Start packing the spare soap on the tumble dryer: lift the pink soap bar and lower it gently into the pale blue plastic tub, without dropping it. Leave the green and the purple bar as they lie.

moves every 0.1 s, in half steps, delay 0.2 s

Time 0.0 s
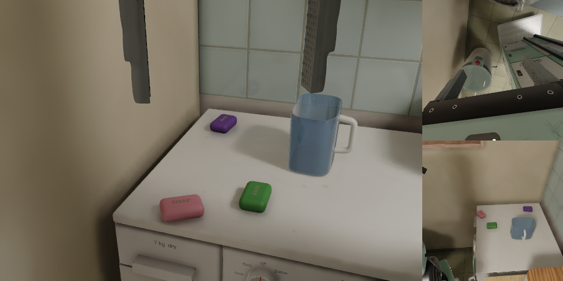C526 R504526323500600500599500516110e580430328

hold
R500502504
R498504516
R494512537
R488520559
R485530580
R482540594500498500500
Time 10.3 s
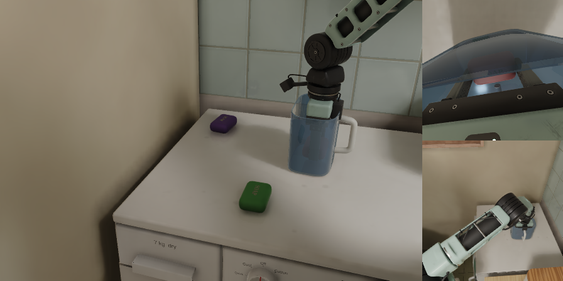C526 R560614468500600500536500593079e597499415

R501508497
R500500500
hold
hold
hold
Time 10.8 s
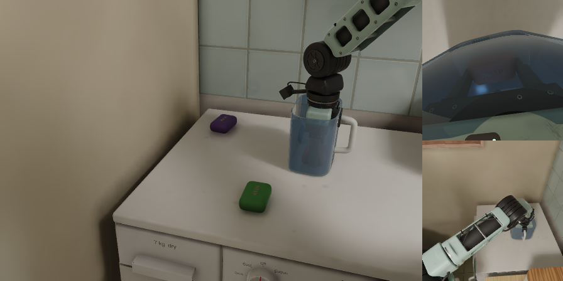C526 R560617468500600500536500593079e597502415

R499500498500500500515
hold
hold
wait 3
R501492497
R501484497
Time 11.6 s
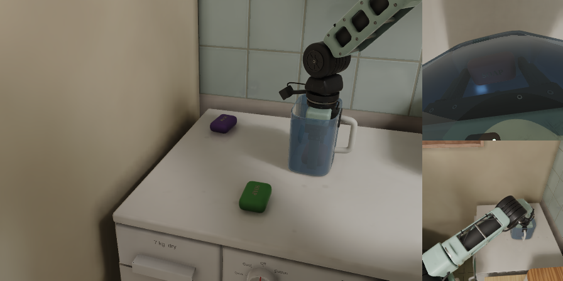C526 R560617468500600500536500593094e596502415

R499466498
R499448498
R499428498
R499412498
R499400498
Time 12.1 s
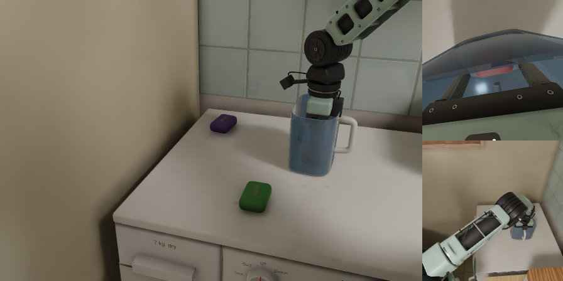C526 R560604468500600500536500593094e598494414

R501396497
R501396497
R499400498
R499406498500500500516
R499418498
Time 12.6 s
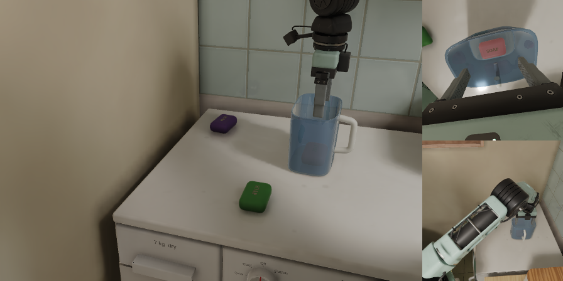C526 R560578468500600500536500593094e601476408

R499438498
R499458498
R501478497
hold
hold
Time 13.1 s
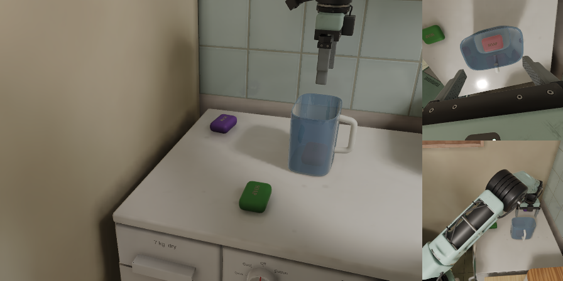C526 R560566468500600500536500593110e602469405

R499498498
hold
hold
hold
hold
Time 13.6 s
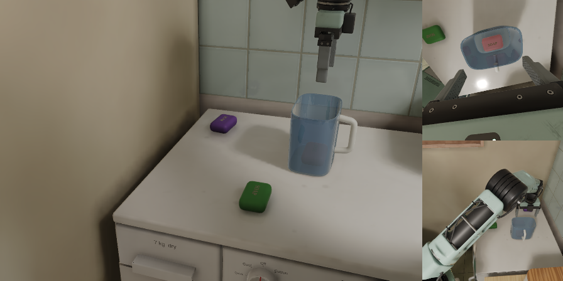C526 R560566468500600500536500593110e602469405

hold
hold
hold
hold
hold
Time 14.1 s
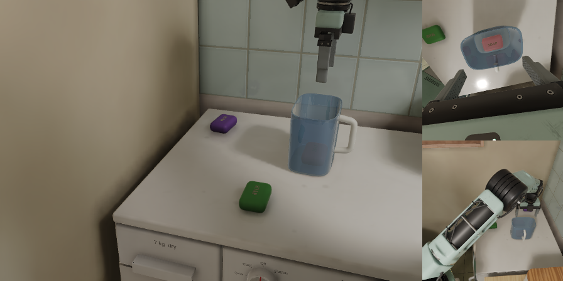C526 R560566468500600500536500593110e602469405

done
